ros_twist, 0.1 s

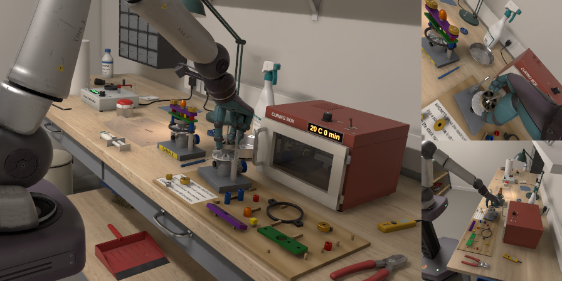R 576 100 119, 0 0 -100, 95 31 0, 54, tips 14 13 125, 24 81 125, 6 81 125, -10 42 57, -22 41 51. Base. Camera -97 -702 456, 58 75 -31, 80 -59 7

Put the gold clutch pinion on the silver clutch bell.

twist: {linear: {x: 0.000, y: 0.000, z: 0.000}, angular: {x: 0.00, y: 0.00, z: 0.00}}
gripper: {position: 0.058}
thumb: {thumb_x: 0.009, thumb_y: 0.013, thumb_z: 0.000}
index: {index_x: 0.000, index_y: 0.000, index_z: 0.000}
middle: {middle_x: 0.000, middle_y: 0.000, middle_z: 0.000}
ring: {ring_x: 0.001, ring_y: -0.017, ring_z: 0.040}
little: {little_x: 0.010, little_y: -0.017, little_z: 0.030}
cmd_vel: {linear: {x: 0.000, y: 0.000}, angular: {z: 0.00}}
